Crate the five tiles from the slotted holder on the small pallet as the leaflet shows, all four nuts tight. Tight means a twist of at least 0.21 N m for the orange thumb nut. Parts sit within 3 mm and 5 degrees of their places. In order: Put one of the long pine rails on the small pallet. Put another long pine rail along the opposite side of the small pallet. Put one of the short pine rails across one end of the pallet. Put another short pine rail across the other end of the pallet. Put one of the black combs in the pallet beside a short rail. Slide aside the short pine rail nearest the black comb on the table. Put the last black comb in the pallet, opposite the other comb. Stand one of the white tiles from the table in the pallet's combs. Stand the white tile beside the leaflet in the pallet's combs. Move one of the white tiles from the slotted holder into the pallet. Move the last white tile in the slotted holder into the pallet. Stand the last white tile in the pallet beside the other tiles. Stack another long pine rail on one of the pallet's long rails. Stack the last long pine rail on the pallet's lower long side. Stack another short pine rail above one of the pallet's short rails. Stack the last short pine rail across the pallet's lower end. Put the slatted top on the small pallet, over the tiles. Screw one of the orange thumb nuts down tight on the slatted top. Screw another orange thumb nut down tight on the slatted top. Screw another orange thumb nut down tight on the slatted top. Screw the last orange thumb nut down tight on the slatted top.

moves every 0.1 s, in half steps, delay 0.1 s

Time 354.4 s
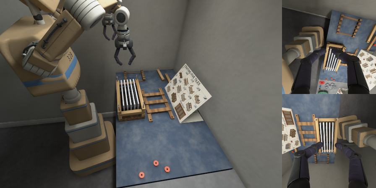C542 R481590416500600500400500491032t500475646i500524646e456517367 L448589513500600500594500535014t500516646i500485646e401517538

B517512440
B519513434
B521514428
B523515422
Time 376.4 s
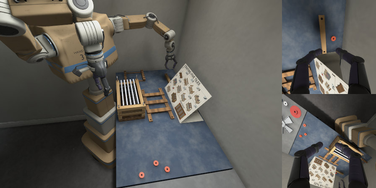C542 R462589358500600500435500576032t500475646i500524646e408517349 L579665525523597504596477514036t500527646i500474647e522567544

L494594495
L495578493
L495554493
L494530495
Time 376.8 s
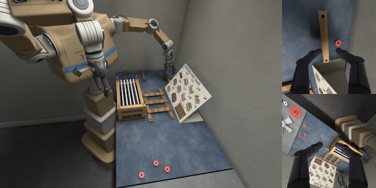C542 R462589358500600500435500576032t500475646i500524646e408517349 L579682525524597504596476513036t500527646i500474647e524576538

hold
L496498498
hold
hold
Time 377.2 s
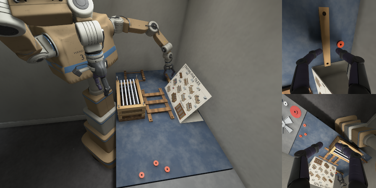C542 R462589358500600500435500576032t500475646i500524646e408517350 L579685525524597504596476513036t500527646i500474647e525577537

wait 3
L496494496
L495494493
hold
L496496500
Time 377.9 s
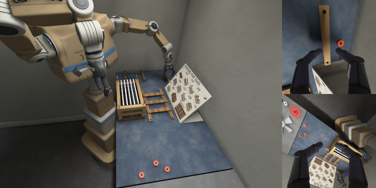C542 R462589358500600500435500576032t500475646i500524646e408517350 L578685524524597503596476513036t500527646i500474647e525577537

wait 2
L496518498
L496538498
L496546498
L498538500
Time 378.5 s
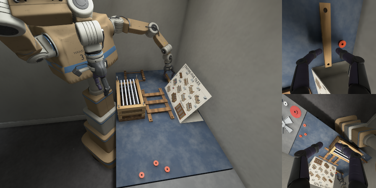C542 R462589358500600500435500576032t500475646i500524646e408517350 L578690524524597504596476513036t500527646i500474647e525582533

L496530500
L496520500
L496510500
hold
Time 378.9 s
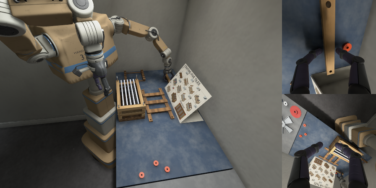C542 R462589358500600500435500576032t500475646i500524646e408517350 L578697524524597503596476513036t500527646i500474646e524586530

hold
Lt500494500i500505500
Lt500497500i500503500
Lt500489497i500516496
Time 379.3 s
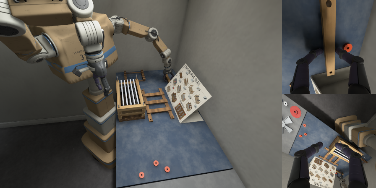C542 R462589358500600500435500576032t500475646i500524646e408517350 L578697524524597503596476513029t500523646i500477646e524587530

Lt500480492i500529488
Lt500473488i500537480
Li500535481
Li500536480
